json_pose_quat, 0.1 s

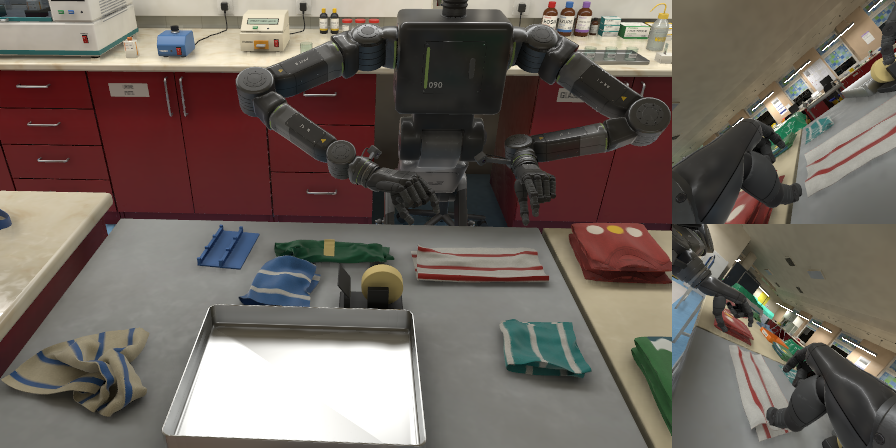R 456 -96 892, 31 54 -79, 39 69 62, 38, tips 14 10 124, 15 84 125, 6 44 74, -10 41 65, -22 39 60. L 431 152 879, 71 1 -71, -71 0 -71, 38, tips 15 -10 124, 15 -84 126, 7 -44 74, -10 -40 66, -22 -39 59. Base. Camera 1577 -237 1520, -86 -4 -51, -4 100 0
{"right": {"position": [0.456, -0.096, 0.892], "rotation": [0.084, 0.240, 0.914, 0.315], "gripper": 0.038, "thumb": [0.014, 0.010, 0.124], "index": [0.015, 0.084, 0.125], "middle": [0.006, 0.044, 0.074], "ring": [-0.010, 0.041, 0.065], "little": [-0.022, 0.039, 0.060]}, "left": {"position": [0.431, 0.152, 0.879], "rotation": [0.273, -0.656, 0.651, -0.267], "gripper": 0.038, "thumb": [0.015, -0.010, 0.124], "index": [0.015, -0.084, 0.126], "middle": [0.007, -0.044, 0.074], "ring": [-0.010, -0.040, 0.066], "little": [-0.022, -0.039, 0.059]}, "base": [0.000, 0.000, 0.000]}

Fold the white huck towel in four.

{"right": {"position": [0.457, -0.093, 0.893], "rotation": [0.083, 0.236, 0.917, 0.310], "gripper": 0.039, "thumb": [0.015, 0.010, 0.124], "middle": [0.006, 0.043, 0.073], "ring": [-0.010, 0.041, 0.066], "little": [-0.021, 0.039, 0.059]}, "left": {"position": [0.430, 0.152, 0.879], "rotation": [0.267, -0.655, 0.653, -0.271], "gripper": 0.039, "middle": [0.007, -0.043, 0.073], "little": [-0.021, -0.040, 0.059]}}
